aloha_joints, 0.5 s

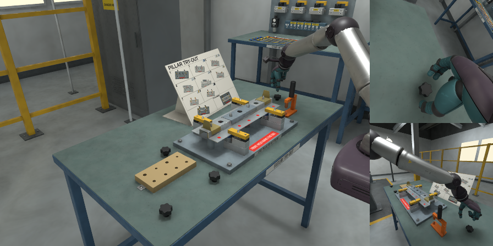R joints 37 57 3 56 -15 32 19, 651 -429 64, -1 0 -100, 71 -70 -1, 53, tips 15 13 124, 24 81 125, 6 81 126, -10 41 66, -22 39 60. Torso joints 685. Base. Camera -56 916 591, 65 -62 -45, -70 -71 -4
[0.650, 0.997, 0.058, 0.974, -0.269, 0.556, 0.329, 0.55, 0.015, 0.013, 0.124, 0.024, 0.081, 0.125, 0.006, 0.081, 0.126, -0.010, 0.041, 0.066, -0.022, 0.039, 0.060, 0.685, 0.000, 0.000, 0.000]

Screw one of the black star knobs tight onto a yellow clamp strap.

[0.739, 1.065, 0.146, 0.897, -0.250, 0.548, 0.174, 0.55, 0.015, 0.013, 0.124, 0.024, 0.080, 0.125, 0.006, 0.081, 0.126, -0.010, 0.041, 0.065, -0.021, 0.039, 0.060, 0.685, 0.000, 0.000, 0.000]
